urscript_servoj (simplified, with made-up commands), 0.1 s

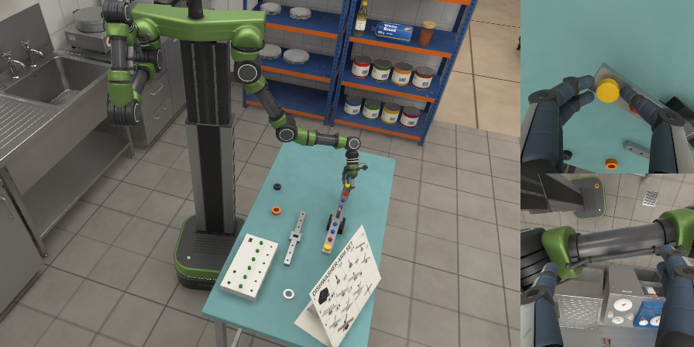R joints -4 81 128 -3 111 2, 253 -201 1659, 0 0 -100, 100 0 0, 126, tips 0 -75 146, 12 74 147, -12 74 147. L joints 96 24 58 39 -79 92, 93 757 951, -2 -1 -100, 97 24 -2, 33, tips 0 26 145, 12 -25 146, -12 -24 146. Torso joints 844. Base. Camera 1689 402 2451, -73 -5 -68, -9 100 3
right: servoj([-0.0708, 1.4139, 2.2397, -0.0481, 1.9319, 0.0375])
right: rq_move(0)
right: set_thumb([0.000, -0.075, 0.146])
right: set_index([0.012, 0.074, 0.147])
right: set_middle([-0.012, 0.074, 0.147])
left: servoj([1.6718, 0.4199, 1.0188, 0.6827, -1.3799, 1.6005])
left: rq_move(189)
left: set_thumb([0.000, 0.026, 0.145])
left: set_index([0.012, -0.025, 0.146])
left: set_middle([-0.012, -0.024, 0.146])
set_torso([0.844])
set_base([0.000, 0.000, 0.0000])

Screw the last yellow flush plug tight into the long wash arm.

right: servoj([-0.0738, 1.4134, 2.2391, -0.0505, 1.9328, 0.0388])
left: servoj([1.6335, 0.2863, 1.2170, 0.5261, -1.0199, 2.2274])
left: rq_move(187)
left: set_middle([-0.012, -0.025, 0.146])
set_base([0.000, 0.000, 0.0002])
